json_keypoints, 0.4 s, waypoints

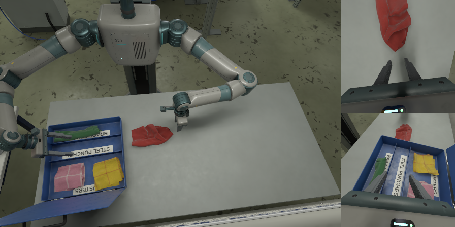R 585 -320 1001, -15 62 -77, 97 24 0, 80. L 475 243 981, 0 0 -100, -98 -17 0, 47. Base. Camera 941 145 2045, -45 5 -89, 4 100 4
{"right": {"points": [603.6, -394.8, 1092.9, 536.5, -331.9, 1000.9, 633.9, -308.3, 1000.6]}, "left": {"points": [475.2, 242.8, 1100.8, 442.7, 237.5, 980.7, 508.3, 249.0, 980.9]}, "base": [0.0, 0.0, 0.000]}

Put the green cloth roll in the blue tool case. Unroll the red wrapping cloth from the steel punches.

{"right": {"points": [604.1, -396.0, 1091.8, 537.0, -333.0, 1000.0, 634.4, -309.5, 999.6]}, "left": {"points": [476.6, 241.4, 1100.8, 444.0, 235.8, 980.8, 509.6, 247.3, 980.9]}, "base": [-33.9, 71.4, 0.070]}
